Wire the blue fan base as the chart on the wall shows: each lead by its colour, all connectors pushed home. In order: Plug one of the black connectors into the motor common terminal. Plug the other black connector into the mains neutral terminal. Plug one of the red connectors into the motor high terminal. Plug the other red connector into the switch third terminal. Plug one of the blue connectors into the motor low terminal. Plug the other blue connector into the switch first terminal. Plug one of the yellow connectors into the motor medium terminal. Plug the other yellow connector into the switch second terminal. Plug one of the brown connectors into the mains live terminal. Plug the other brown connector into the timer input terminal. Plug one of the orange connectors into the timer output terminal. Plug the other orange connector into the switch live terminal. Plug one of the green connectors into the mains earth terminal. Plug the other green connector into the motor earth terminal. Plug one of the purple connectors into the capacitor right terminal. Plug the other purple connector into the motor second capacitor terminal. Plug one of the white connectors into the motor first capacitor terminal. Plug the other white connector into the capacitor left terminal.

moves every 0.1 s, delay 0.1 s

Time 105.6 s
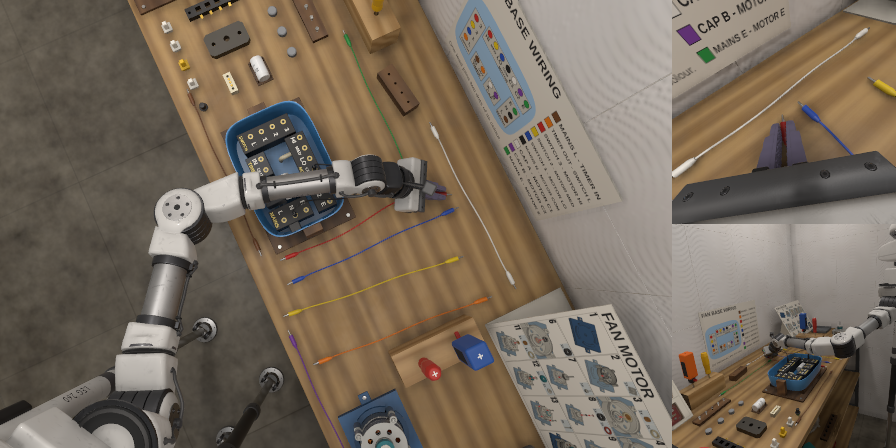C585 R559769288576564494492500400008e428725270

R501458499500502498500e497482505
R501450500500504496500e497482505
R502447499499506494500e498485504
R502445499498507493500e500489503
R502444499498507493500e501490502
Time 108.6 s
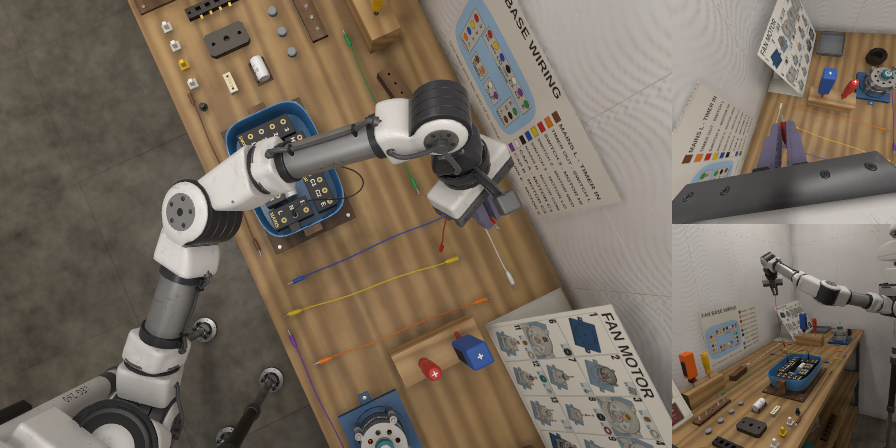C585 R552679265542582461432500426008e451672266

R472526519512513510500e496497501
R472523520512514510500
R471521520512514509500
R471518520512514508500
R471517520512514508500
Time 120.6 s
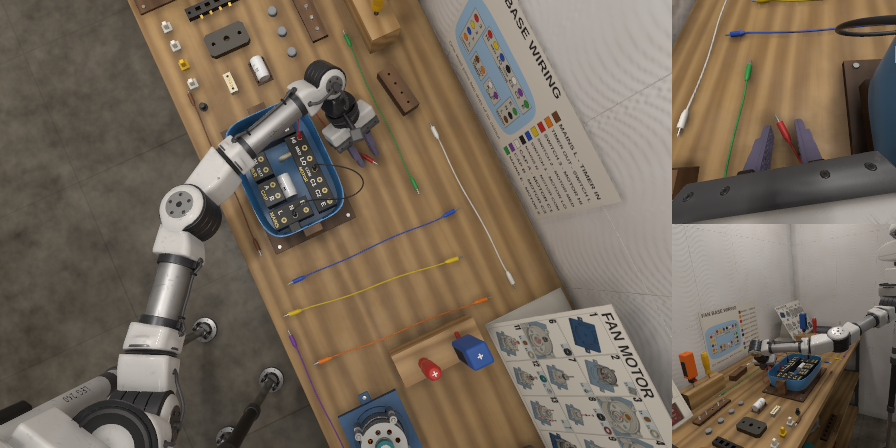C585 R517769308541577451423501437030e433720271

hold
hold
hold
hold
hold
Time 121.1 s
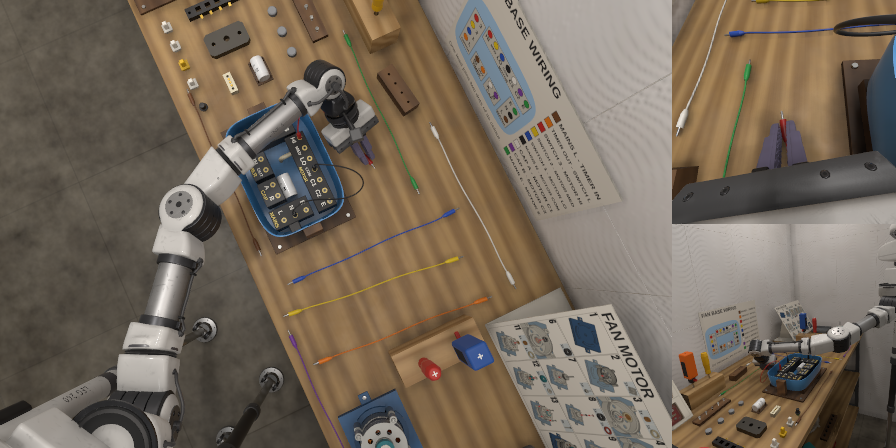C585 R517769308541577451423500437008e432720271

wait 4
R500494500
R500486500501500501500
R500475500504502503500
R500469500508505506500
R499467500512507508500e502470507
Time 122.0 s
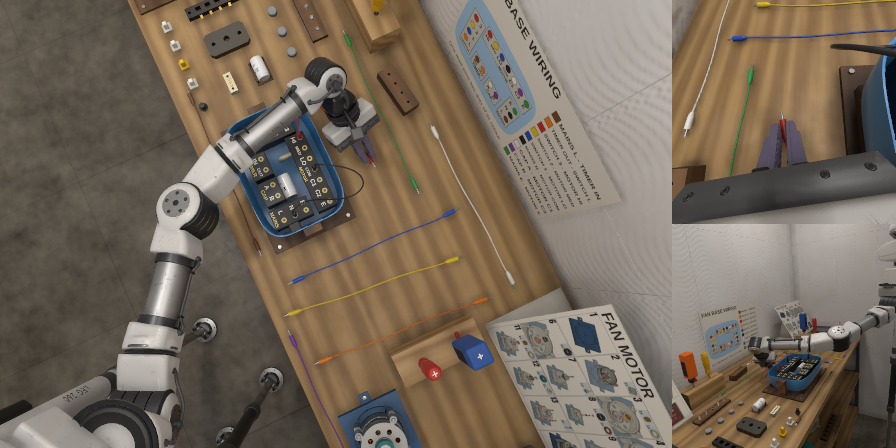C585 R517763308538580453422501438008e431715272

R498468501514509510500e504467505
R494469502515509510500e500467504
R491469503515509510500
R486472505515509509500
R483474507516509509500
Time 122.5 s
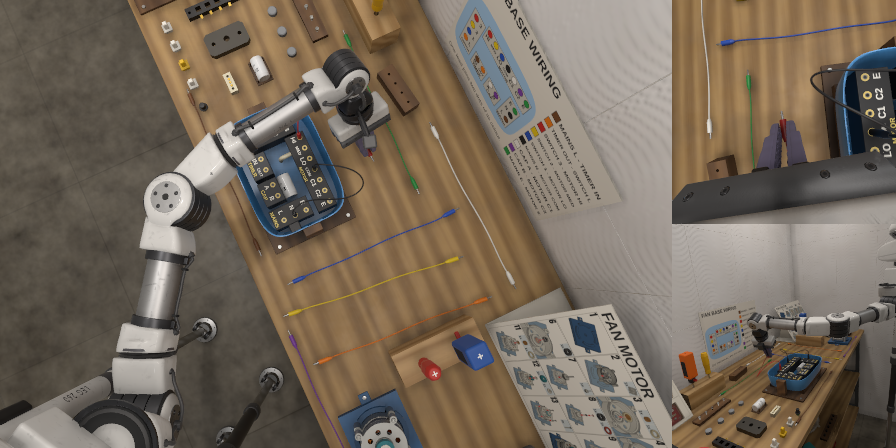C585 R515749308520593468414501449008e431702274

R479478508516509508500
R476481509517509508500
R474484510517509507500e478477500
R473486510517509507500
R473487510517509506500
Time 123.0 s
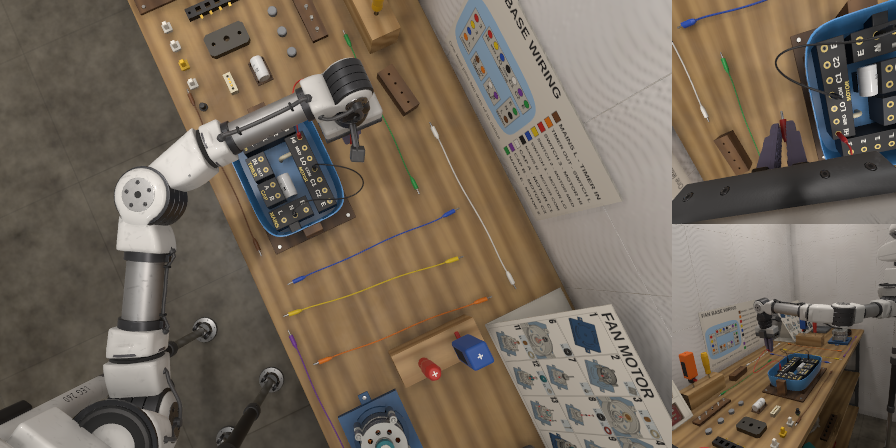C585 R504738312503600495407500463008e424690274

R472488510517509506500
R472489511517509505500
R472489511518509504500
R472489510518509504500e465484492
R472489510518509503500e467483491
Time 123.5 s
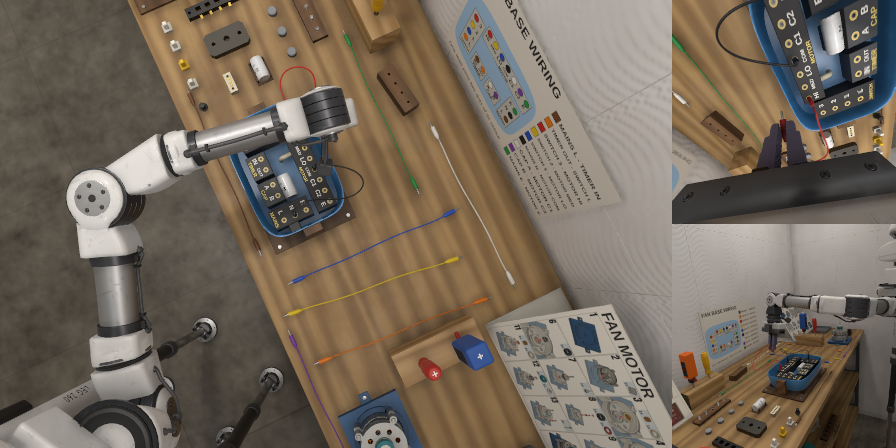C585 R489732318495596528402500480008e406681272

R471490511518509503500
R471494511518509502500
R471500511519508502500
R473507510519508501500
R479517508518509500500e468507488
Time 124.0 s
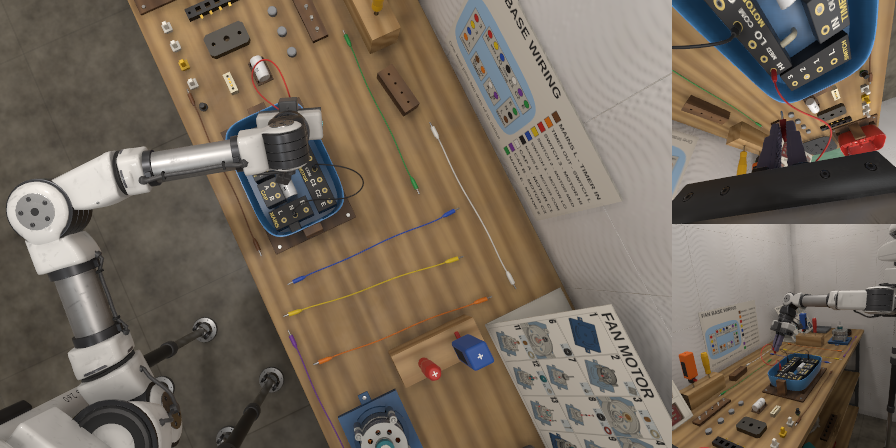C585 R474729323497582557400500495008e388678266

R486525505518509500500e475512491
R493530502515507500500e485517496
R498530500511505499500e491520499
R500525500506503499500e497517501
R500518500
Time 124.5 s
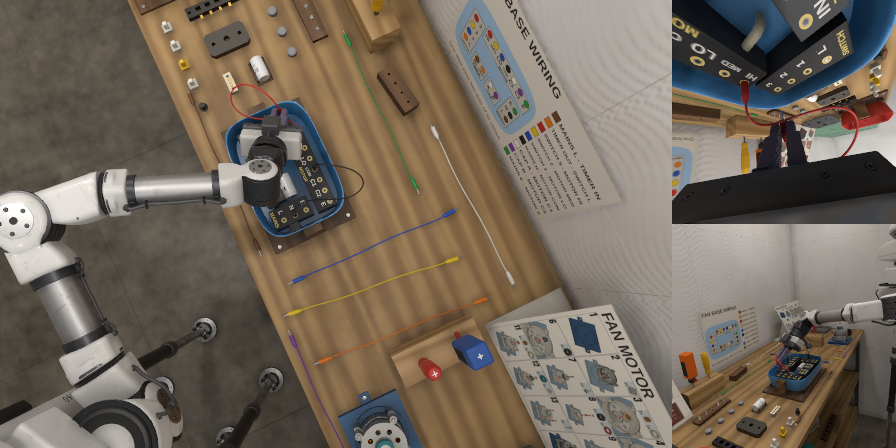C585 R469741325505566575400500507008e380684264

R500509500
hold
hold
hold
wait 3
R500503500
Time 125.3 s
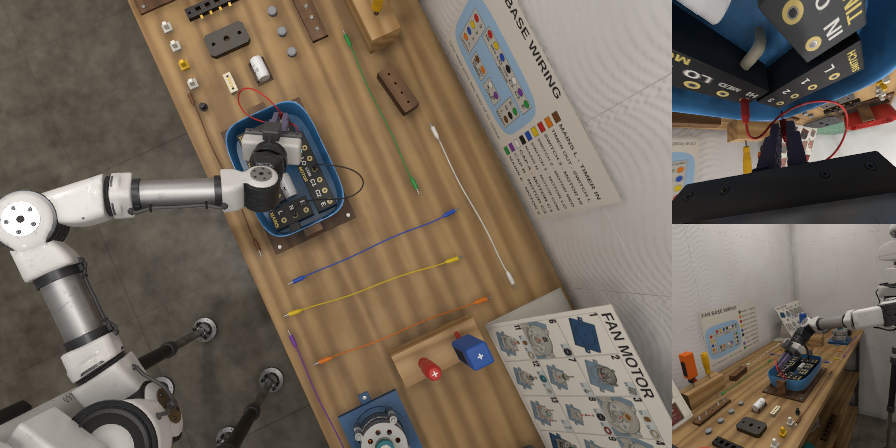C585 R469745325507564576400500508008e380687264

R499505500
R499507500
R500507500
R500508500
R500508500
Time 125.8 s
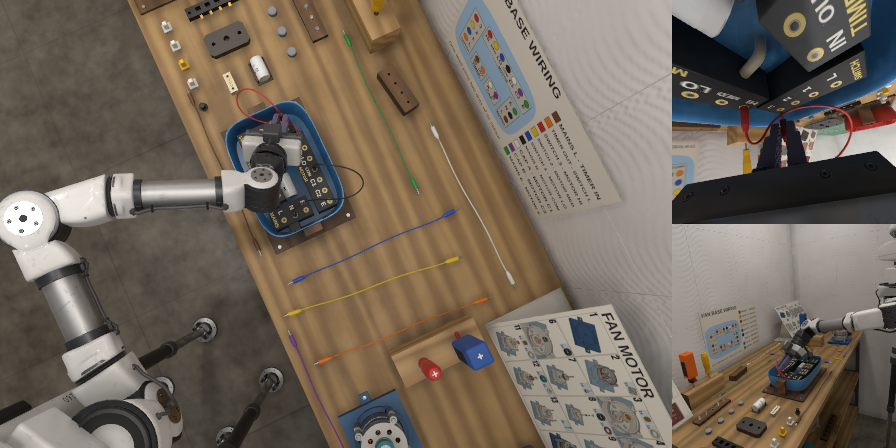C585 R469748324507564576400500508008e380689264

hold
R500503500
R500502500500500501500
hold
hold
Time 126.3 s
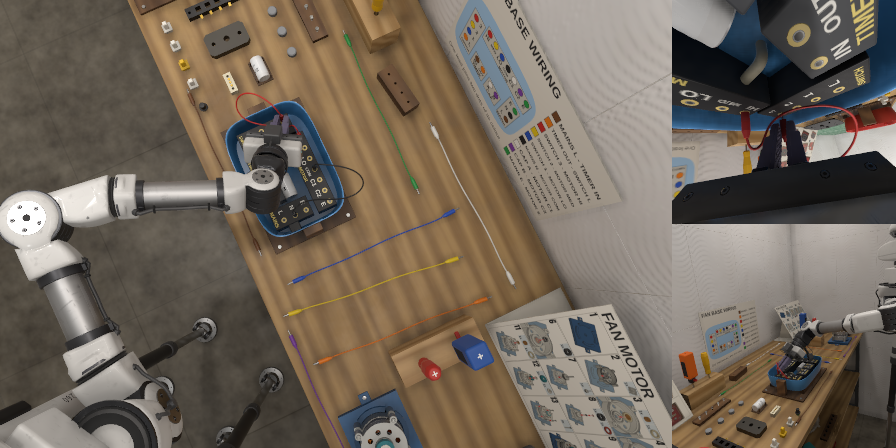C585 R469749324506564577400500508008e380690264

R500508500
R500514501500500500500e501505501
R500517501e501506501
R500517501
R500515501
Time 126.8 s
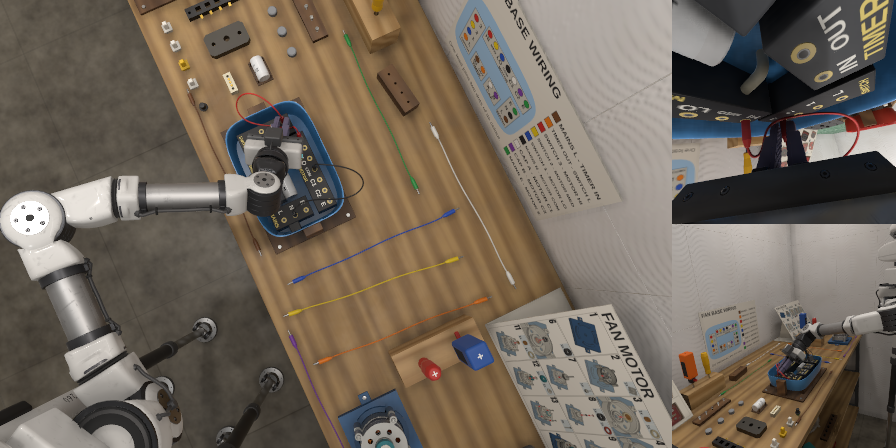C585 R469752324507562578400500508008e380691264

R500513501
R500507501
R500500501
R500499501
hold
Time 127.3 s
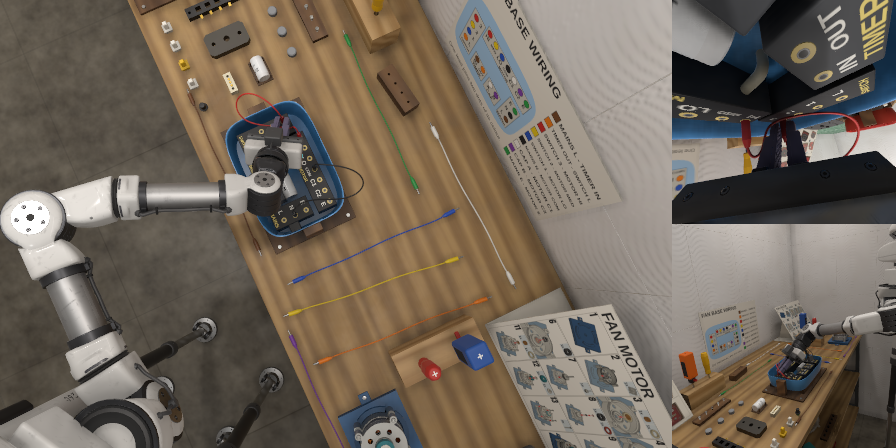C585 R469752324506564577400500508008e380691264

hold
hold
R500500500500500500510
R500501500500500500508
hold
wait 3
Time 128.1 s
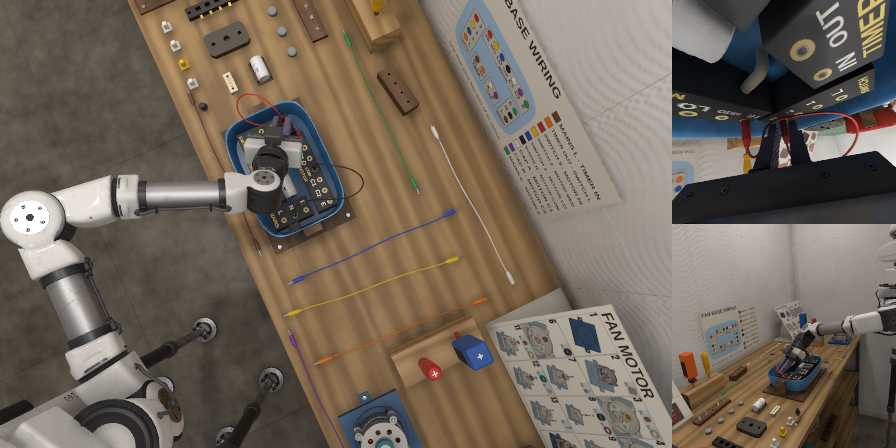C585 R469752324506564577400500508016e380691264

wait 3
R499495495
R499489489e497490498
R499479482e497485497
R500471478499501500500e495480495
R500465477495503501500e493475492
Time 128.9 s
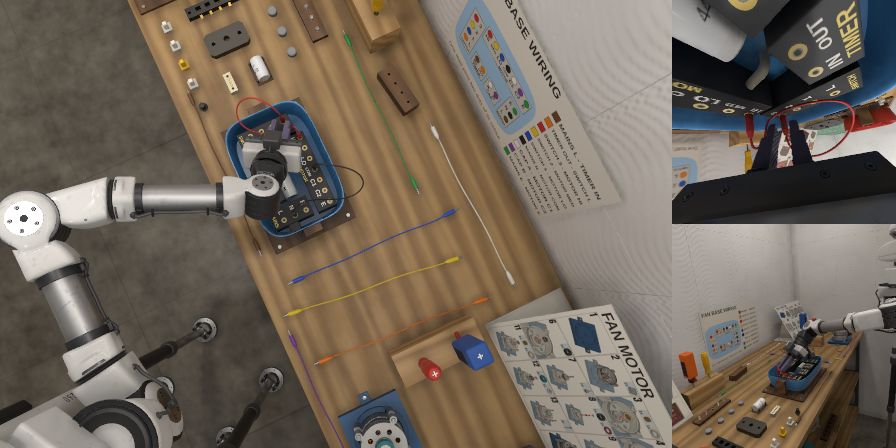C585 R469748321506564577400500508016e379688264

R501462480491506501506e491472489
R502460482487508502500e489469487
R503459484484510502500
R503458484483511503500
R503458484482511504500
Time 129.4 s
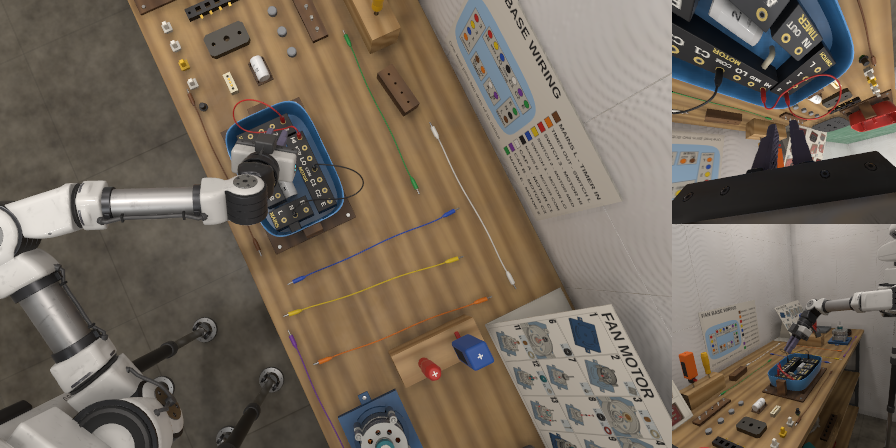C585 R469727310512578562402499521019e374673257

R503459484483510505500e505480496
R503460483483510505500e509481498
R504463478483511506500e512484501
R504467473483511506500e515495507
R505477467484511507500e517504512
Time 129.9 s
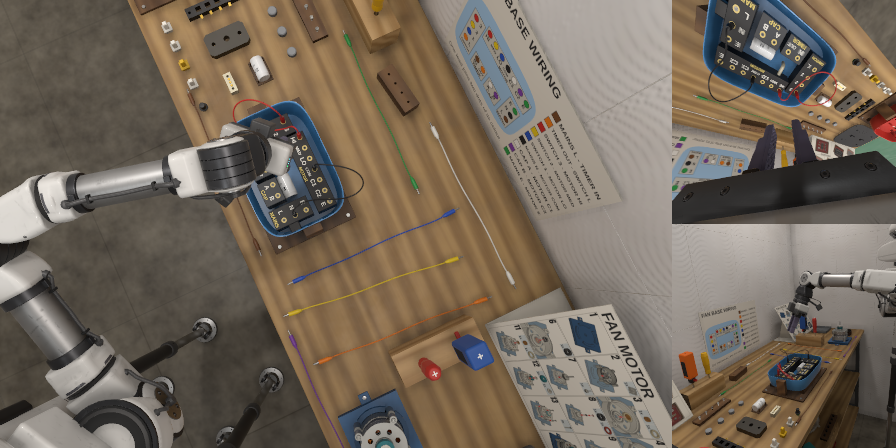C585 R471707300513593534408499538022e378665257

R506489462484511508500
R507502459484511509500
R506511459485510509500
R506517460485510510500e518498507
R506519461485511510500e519496506
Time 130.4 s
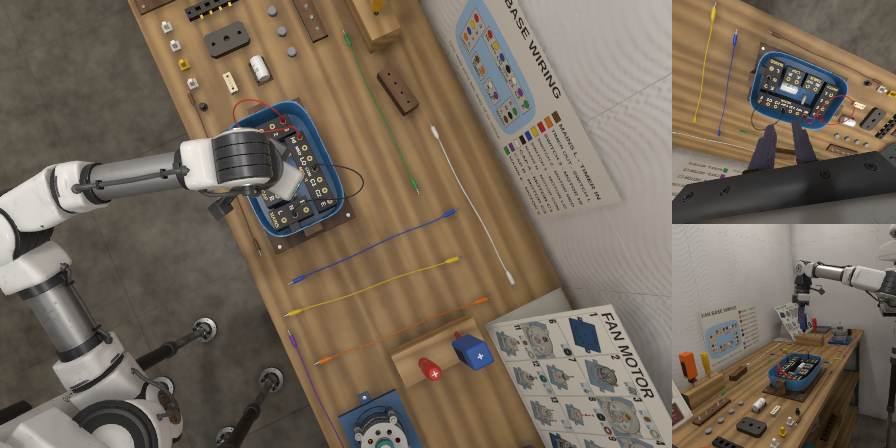C585 R474704283505600508415499553022e385666261

R506520461486511511500e522498508
R506520461486511511500e524505511
R506520461487510512500e527507512
R506521461487510512500e530507511
R506522461488511513500e532509511
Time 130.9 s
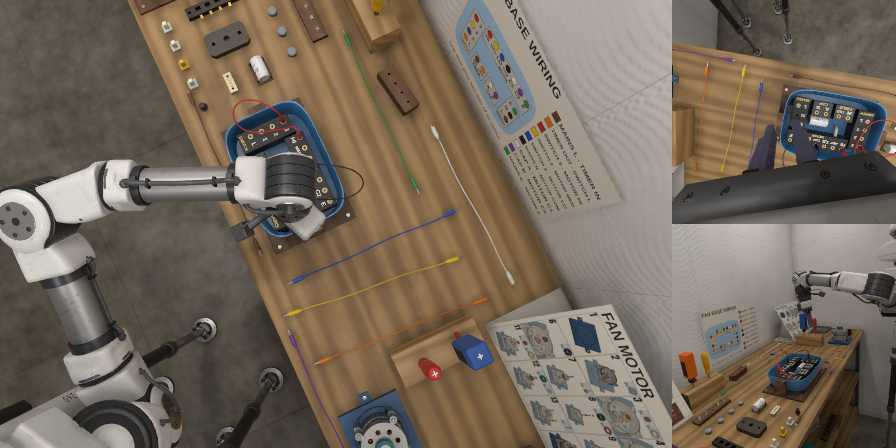C585 R477714264485598485427499568022e396667266

R506523462488511513500
R505527465488511513500e536510509
R503531470489510514500e537509507
R502536476490510514500e538511506
R501539481491511514500e540510504
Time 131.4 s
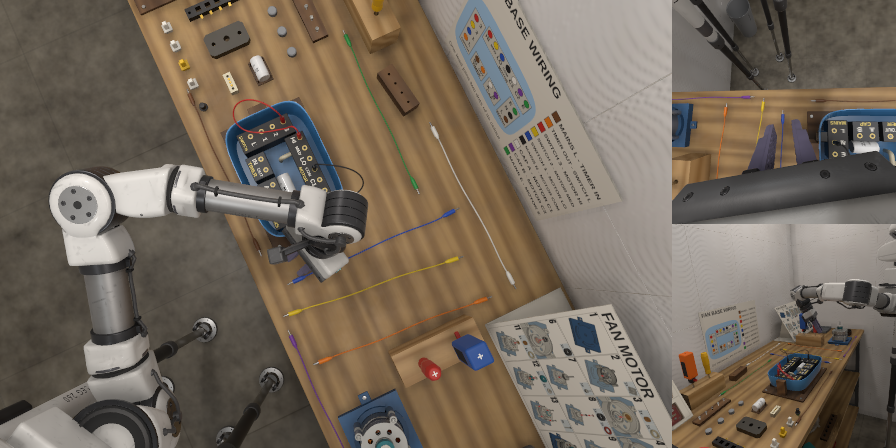C585 R479728245457585470442499582022e418673271

R500542488491511515500e542506501
R499543493492510515500e544508499
R498544497493509513500e539514499
R497544498495507510500e534515498
R497542499498504505500e523516499
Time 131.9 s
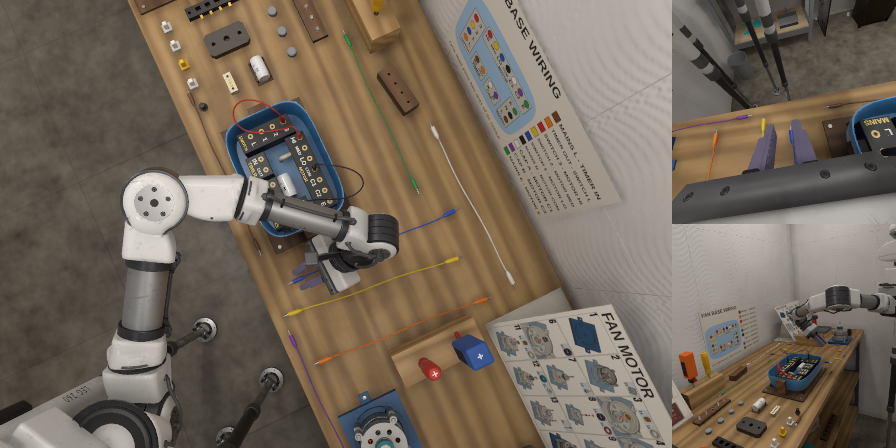C585 R479747240434568468456500590022e434677271

R498538499e511518501
R499529500e504517502
R499520500500500500500e503512501
hold
R500503499
